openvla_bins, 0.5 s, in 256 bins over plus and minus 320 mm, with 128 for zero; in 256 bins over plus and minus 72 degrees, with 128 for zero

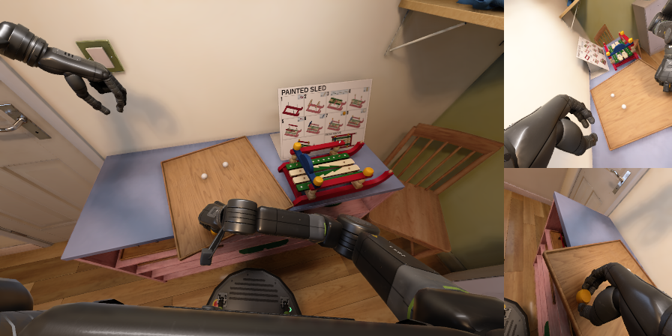R -120 200 551, 1 64 77, -85 -41 34, 22, tips 15 28 124, 24 66 125, 6 64 125, -10 40 61, -21 39 55. L -373 -160 447, 0 63 78, -85 41 -33, 16, tips 15 -31 125, 24 -62 125, 6 -62 125, -10 -40 66, -21 -39 60. Base. Head 3 49. Camera 580, 0 -63 -78

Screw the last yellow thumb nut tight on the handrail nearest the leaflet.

131 121 123 128 128 128 18 128 129 128 128 128 128 128 128 128 128 128 127 128 129 127 137 130 130 128 128 128 42 128 128 128 128 128 128 128 128 128 128 128 128 128 128 128 128 128 128 128 128
